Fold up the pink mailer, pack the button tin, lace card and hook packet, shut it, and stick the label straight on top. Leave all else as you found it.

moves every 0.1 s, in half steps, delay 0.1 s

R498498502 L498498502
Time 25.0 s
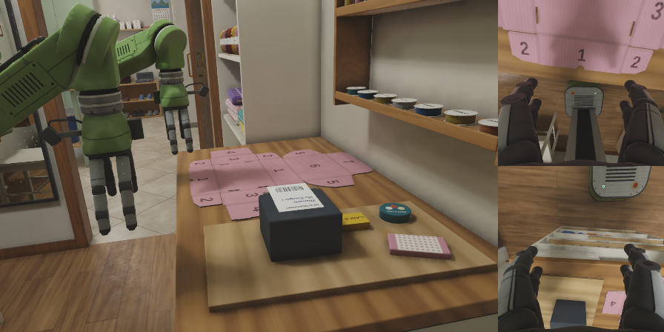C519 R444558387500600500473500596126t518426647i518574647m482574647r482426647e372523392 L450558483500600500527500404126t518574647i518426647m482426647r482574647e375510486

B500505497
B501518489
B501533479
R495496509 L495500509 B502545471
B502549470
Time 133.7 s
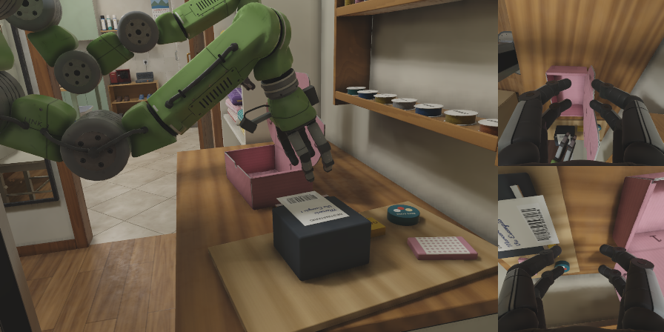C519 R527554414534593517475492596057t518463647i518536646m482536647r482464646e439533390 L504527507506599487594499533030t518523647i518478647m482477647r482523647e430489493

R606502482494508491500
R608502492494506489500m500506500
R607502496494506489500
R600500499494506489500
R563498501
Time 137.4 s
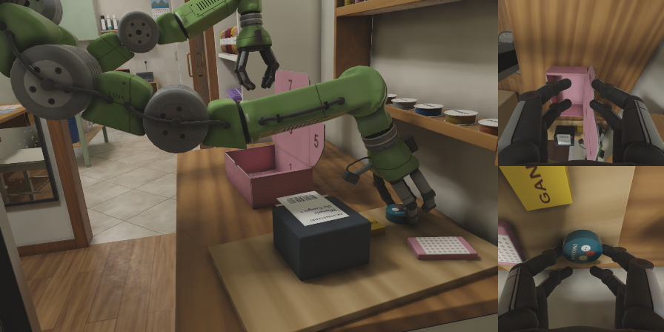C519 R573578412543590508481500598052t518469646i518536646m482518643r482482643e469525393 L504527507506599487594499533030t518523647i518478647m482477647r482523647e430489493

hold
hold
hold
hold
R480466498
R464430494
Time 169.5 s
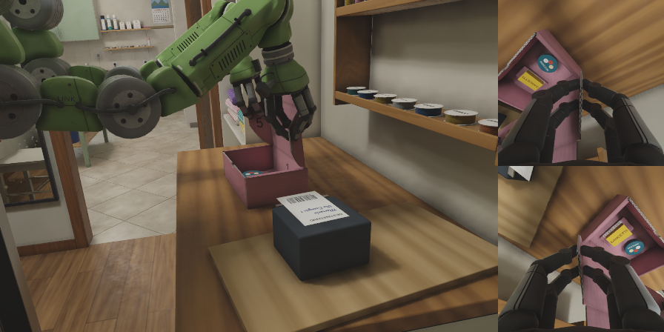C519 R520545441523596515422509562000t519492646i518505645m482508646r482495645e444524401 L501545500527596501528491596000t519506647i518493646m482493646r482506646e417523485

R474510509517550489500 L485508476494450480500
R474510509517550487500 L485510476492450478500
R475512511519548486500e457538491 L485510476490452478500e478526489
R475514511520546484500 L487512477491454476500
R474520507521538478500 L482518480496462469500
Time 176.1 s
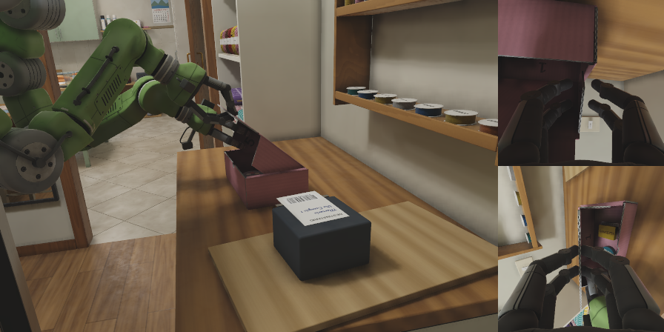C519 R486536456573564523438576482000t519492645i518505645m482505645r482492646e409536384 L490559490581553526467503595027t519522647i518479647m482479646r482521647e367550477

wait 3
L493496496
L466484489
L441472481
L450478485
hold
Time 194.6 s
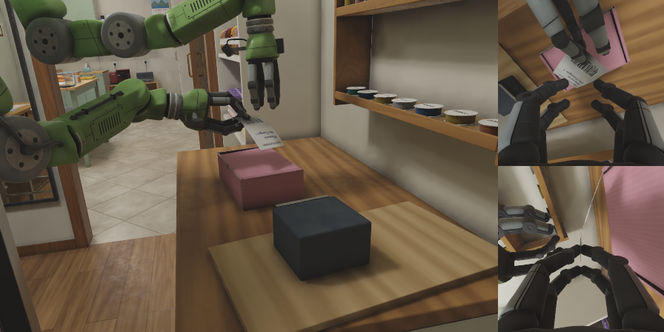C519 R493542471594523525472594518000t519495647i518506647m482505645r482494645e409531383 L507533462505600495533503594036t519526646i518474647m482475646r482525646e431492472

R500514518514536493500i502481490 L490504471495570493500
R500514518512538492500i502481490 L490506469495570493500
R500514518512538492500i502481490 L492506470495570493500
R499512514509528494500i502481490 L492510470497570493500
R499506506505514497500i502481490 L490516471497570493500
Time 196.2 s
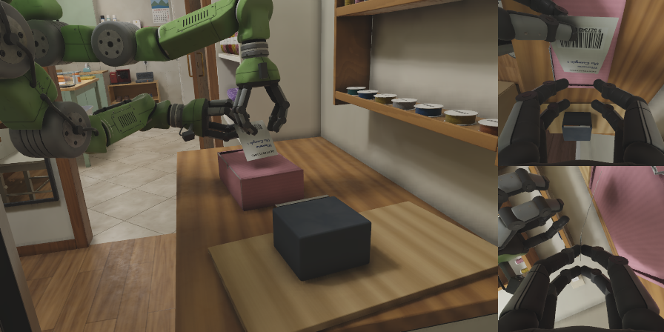C519 R493546475599515495488593536000t519495647i518506647m482505645r482494645e413529403 L504544451505599485595500531036t519526646i518474647m482475646r482525646e426495470

Ri502481490
R498498500i502481490
Ri502481490
R498500500i502481490
R502512500498498508500i502481490 L498508500
R506522499497498514500i502481490 L498518502
R504524499i502481490 L497522503
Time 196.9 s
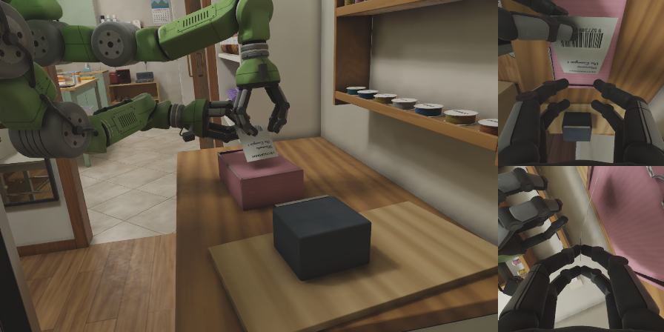C519 R494548475598519496483592535000t519495647i518506647m482505645r482494645e414529403 L505546451505599485595500531036t519526646i518474647m482475646r482525646e426496470

R500520500499500504500i502481490 L495522503
R497514503503500503500i502481490 L497522503
R496510507509500504500i502481490 L497524503
R496510509513500505500i502481490 L497522503
R494510509513500505500i502481490 L497522503
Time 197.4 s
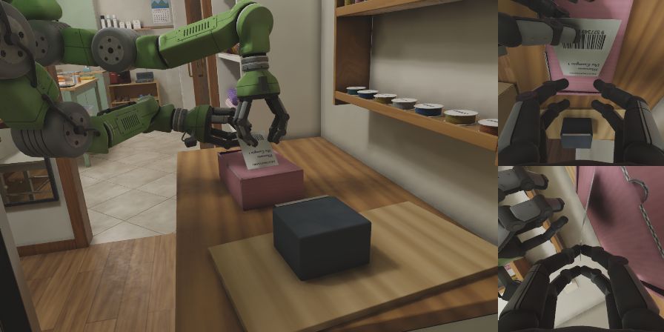C519 R494552476597523497480590540000t519495647i518506647m482505645r482494645e414529404 L504552452505599485595500531036t519526646i518474647m482475646r482525646e425499471

R495512505513498505500i502481490 L497522503
R497512503512498502500i502481490 L498522502
R498512502512500502500i502481490 L498522502
R498512500513500505500i502481490 L498524502
Ri502481490 L498528502
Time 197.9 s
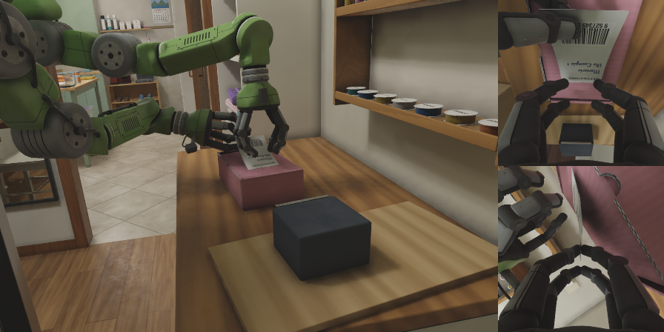C519 R494556477596526499477585548000t519495647i518506647m482505645r482494645e414530404 L504558453505599485595500531036t519526646i518474647m482475646r482525646e425501471

Ri502481490 L498534502
Ri502481490 L498534500
Ri502481490 L498532500
Ri502481490 L496522499
Ri502481490
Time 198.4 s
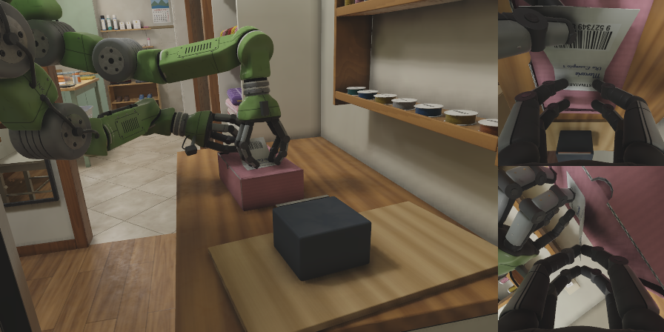C519 R493556477596527500476583550000t519495647i518506647m482505645r482494645e414530403 L504564453506599486595499531035t519524645i518473646m482474646r482525646e424504471

Ri502481490 L494520499
Rt499508496i502485492m500490495r500510495 Lt499503502i500501501
Rt500503499i501495498m500496499r500504499 Li500502501
R500498502t500499500i500501500m500501500r500499500 Lt499504502
Rt500499500i500501500m500501500r500499500 Lt499505502
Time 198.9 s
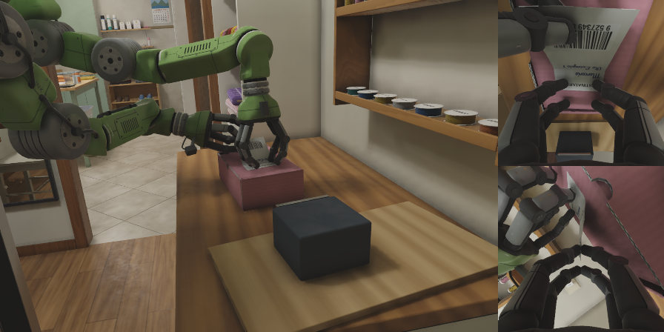C519 R493556477596527500476583550000t519494647i518506647m482505646r482493646e414530403 L505564454506599486595499531035t519524646i518473646m482474646r482525646e425504471

Rt500498500i500502500m500502500r500498500
Rt500497500i500502500m500502500r500498500 Li500503501
Rt500493500i500506499m500506500r500495500 Lt499505503
Rt500492500i500509499m500508500r500493500 Lt499506503
Ri500508498
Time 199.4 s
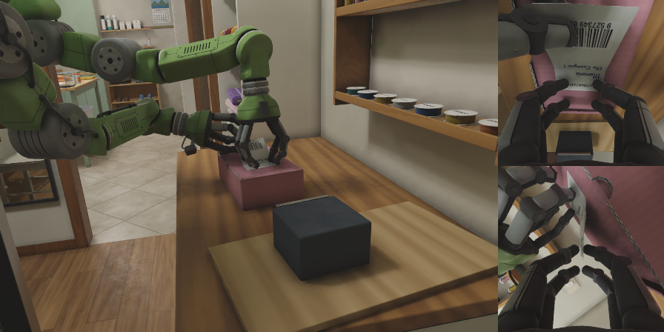C519 R493556477596527500476583550011t519487647i518514647m482511646r482488646e414530403 L504564454506599487595498532035t518524646i518474647m482475646r482525646e425504471

Ri500506499m500504501
Ri500502499 Lt499507502
Ri500500499
Rm500501500 Li500503500
Ri500498499 Lt499508502
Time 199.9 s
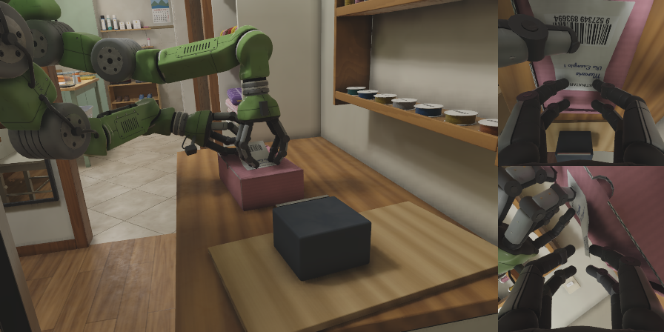C519 R493556477596527500476583550019t519484647i518520647m482515647r482484646e414530403 L504564454506599487595498532035t518524646i518474647m482474646r482525646e424504471

Ri500497499
R500502502i500496499
R498500510i500497500 Lt499508502
R494500517
R490500520498500500500
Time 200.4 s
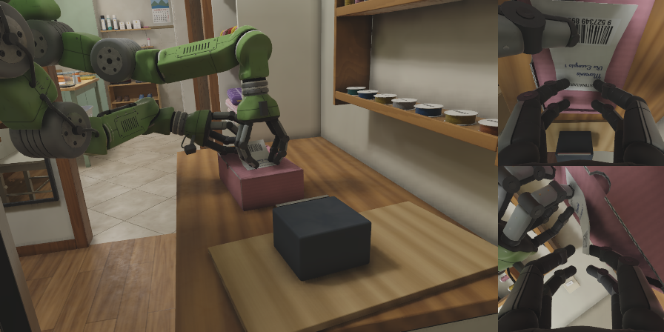C519 R493556479596527500476583550016t519484647i518516646m482516647r482484646e414530404 L504564454506599487595498532034t518525646i518475647m482475646r482525646e424504471

R482502517494496501500
R462502498484488501500
R443504478473478500500
R431506467469474502500 Lt500508502i500501499
R434506465469474502500t500499500i500501501m500501500r500499501
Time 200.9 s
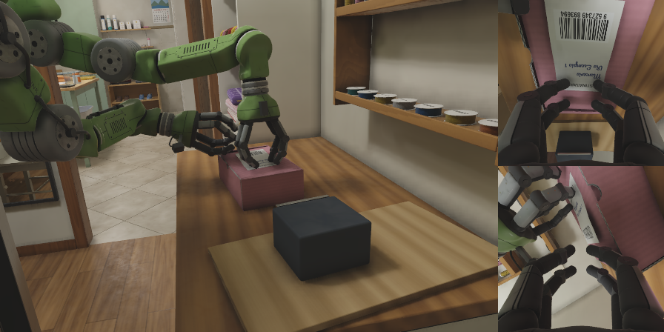C519 R483556479596528507471589535015t519484647i518516646m482516647r482484646e412530401 L504564454506599486595498532034t518525646i518475647m482474646r482525646e424504471

R442504453469474502500 Li500500499
R458504436469474502500t500497500i500503500m500502500r500497500 L496516499i500499500
R487502416471474500500m500502500 L496496499i500498501
R515500401478476499500r500498500 L495474503t500508503
R531498394483480505500t500495500i500505500m500505500r500495500 L491470523503500505500
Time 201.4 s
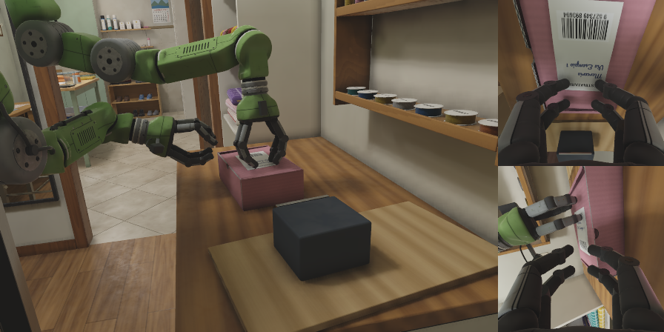C519 R473558461591534523465594500021t519481647i518519646m482518647r482482646e407530370 L504563454505599486595499531042t518532648i518474647m482474646r482525646e424504471

R537492395483484511500t500498500i500502500m500503500r500497500 L485476542509500504500t500496499
R547486406480488524500t500493500i500507500m500507500r500493500 L477492552513500505500t500493498
R557482416480492537500t500498500i500502500m500502500r500498500 L475498558513500505500
R564478430482496545500t500493500i500507500m500507500r500493500 L477504559513500505500
R568480439483500550500t500498500i500502500m500502500r500498500 L483508554513502505500
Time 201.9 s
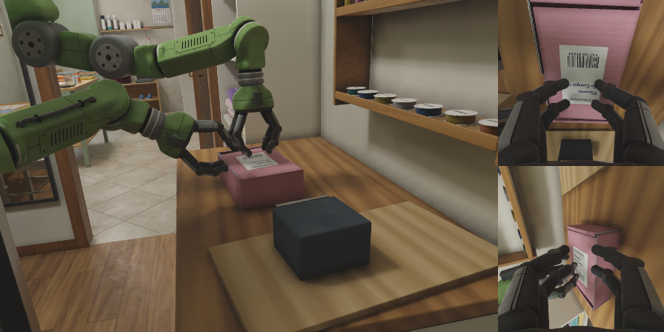C519 R487555436577559524444581482033t519475647i518524646m482524647r482476647e391522361 L499560467502600496595500531037t518527647i518474647m482474646r482525646e422502474

R571480446483500552500t500493500i500507500m500507500r500493500 L490520537t500499500
R571482444483500554500t500498500i500502500m500502500r500498500 L496528518504500501500
R571482433482500554500t500494500i500507500m500507500r500493500 L500532502
R569482425481500549500t500499500i500502500m500502500r500498500 L498530498
R563484415481500543500t500493500i500507500m500507500r500493500 L495520497t500501500
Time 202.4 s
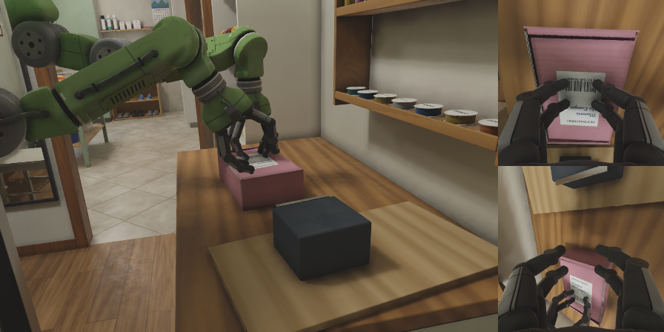C519 R505551420542590514414544472047t519468647i518531647m482531647r482469647e410519384 L499565472501600500595499531034t519523646i518474647m482474646r482524646e421504475

R556490410480500537500t500498500i500502500m500502500r500498500 L493520496r500502501
R549496404480502528500t500493500i500507500m500507500r500493500 Lt500503500r500502501
R540500406482502519500t500490500i500511500m500511500r500489500 Lt500503501
R521504439t500485500i500516500m500516500r500484500 Lm500499501r500503502
R507502477495500503500t500483500i500518500m500518500r500482500
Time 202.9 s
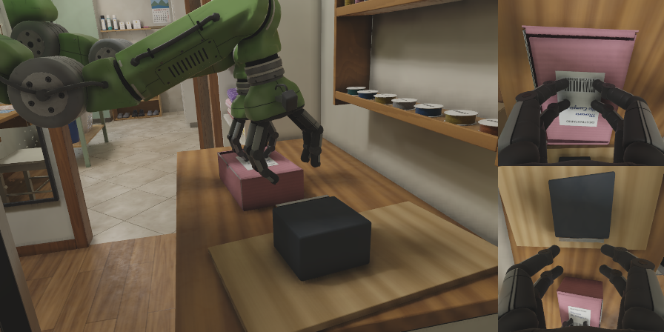C519 R515550398521598501407520469066t519459647i518540647m482540647r482460647e428512387 L499565472502600501595498531034t519524646i518474646m482475646r482524645e421504475

Rt500484500i500517500m500517500r500483500 Lt500504502m500499501
hold
Lr500504503
Lt500505502m500498501
R502502500 Lr500505502
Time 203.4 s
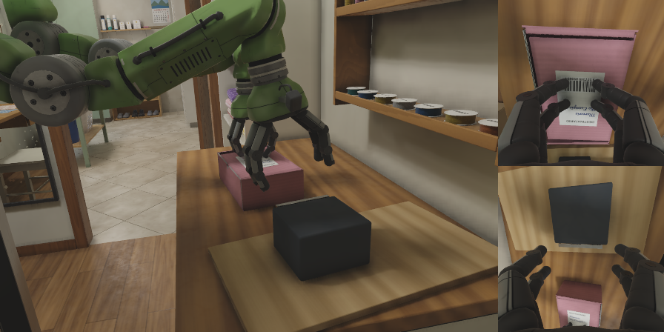C519 R515550397521598500407520469103t519440647i518560647m482560647r482440647e430511386 L499565472502600501595498531034t519524646i518474647m482475647r482524646e421505475

R504504501 Lr500506502
Lt499506501
hold
Lr500507502
hold
R505500485498500502500t499496500i500505500m500505500r500495500 L495508497t500505501m500497500
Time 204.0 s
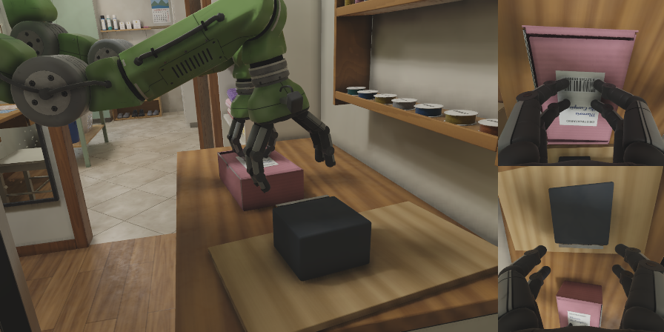C519 R515551398521598500407519468104t519440647i518560647m482560647r482440647e430511386 L499565472502600501595498531035t518526646i518475647m482475647r482524646e421505475

R517502448493500505500t499490500i500510500m500510500r500490500 L495480497r500507502
R527504414489500506500t500490500i500513499m500513499r500487499 L494448501499500504500t500508501i500495500m500494500r500511502
R529504400486502507500t500493500 L492424509498496500500t500508500i500490500m500491500r500511500
R526502397484502507500t500495500i500505500r500495500e524492491 L477428522496490499500t500511499i500485500m500487500r500511499e483470511
R524500399484500507500 L456450546493478496500t500513499i500483500m500484500r500512498
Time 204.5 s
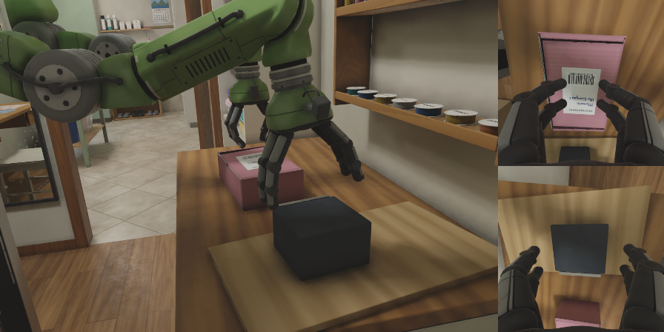C519 R522552377515598491406511468126t518428647i518574646m482573646r482426646e437509383 L497553474501600499594499534055t518537647i518466647m482465647r482538648e419500476

R525502401486500507500t500498499 L441470567489470494500t500515500i500482500m500482500r500514499
R527506403486500507500 L435484576487466493500t500516500i500481500m500482500r500517499
R529514404484500507500 L439486577489466494500t500514500i500484500m500484500r500516500
R527534410487500505500 L439488575489466496500
R525556419491502502500 L439488575489466496500i500495499
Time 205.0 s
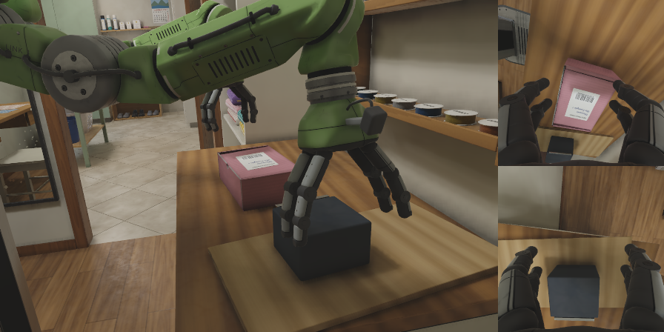C519 R529556352508598479406501467126t518426646i518574647m482574646r482426647e449505377 L482547492510599490581498559102t518559647i518441647m482441647r482559647e402503482

R520576435 L437486575489464494500
R516584452 L446488562491470494500
R508582473 L468494536495484497500
R504572489 L487500512
R499564504
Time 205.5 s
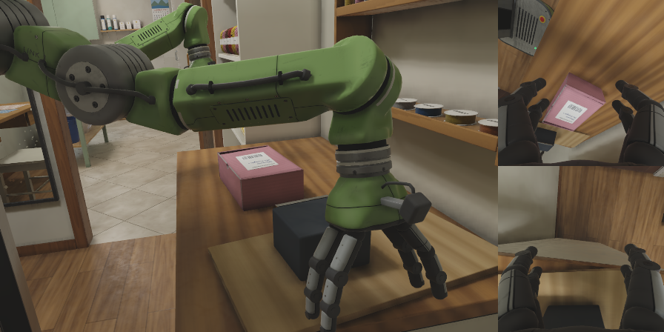C519 R533576340507597478405499468126t518426646i518574647m482574646r482426647e454509372 L472545503516598486567499574105t518560647i518439646m482439647r482561647e394505484

R495548515
R488528526
R486508530
R482498525498502500500
R477500524500506500500
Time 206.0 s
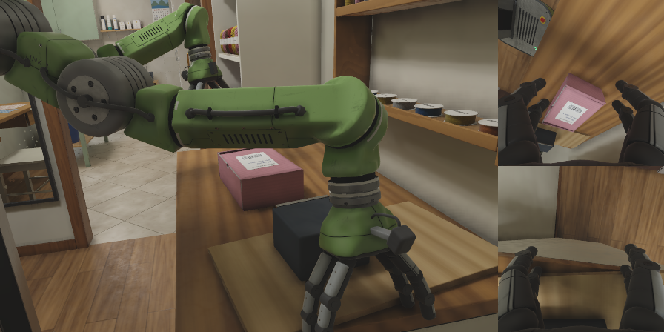C519 R532582344508597476406500467126t518426646i518574647m482572647r482425646e451513374 L472545503516598487567499574105t518560647i518439646m482439647r482561647e394505484

R471500529502510500500m500502500r500501500
R464502533504512503500m500504499
R462502535504514503500m500505499r500502500
R460502536502514500500m500506498
R460502534502514500500m500507498r500502501
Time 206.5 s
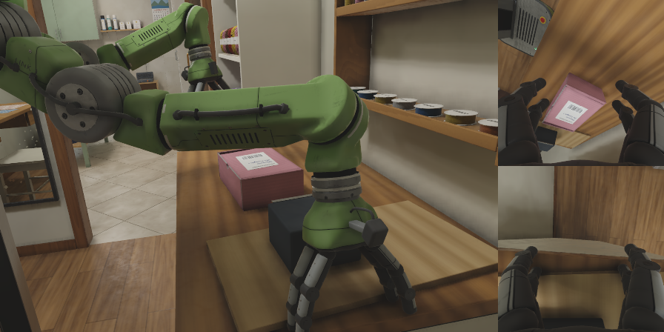C519 R526582348507597476404500473126t518426646i518574647m482571648r482426646e445515377 L472545503515598487567500574105t518560647i518439646m482439647r482561647e394505484

R460504532503516503500m500507497r500502501
R463504531503514503500
R465504531504512501500m500509496
R469504528502512500500m500511495
R475502519
